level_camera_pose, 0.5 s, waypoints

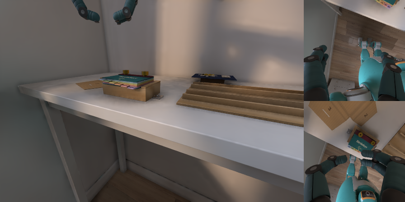R -96 -71 297, 1 100 1, 100 -1 10, 30, tips 0 -24 129, 12 23 131, -12 23 131. L -210 -112 125, 0 100 0, 98 0 -22, 126, tips 0 75 145, 12 -74 147, -12 -74 147. Base. Camera 92, 0 35 94, 100 0 0
R476482324501600501600499510030t500500500i500500500m500500500 L448472281500600500598500478126t500500500i500500500m500500500 B500500500

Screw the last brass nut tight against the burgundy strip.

R475481323501600500599499511030t500500501i500501500m500501500
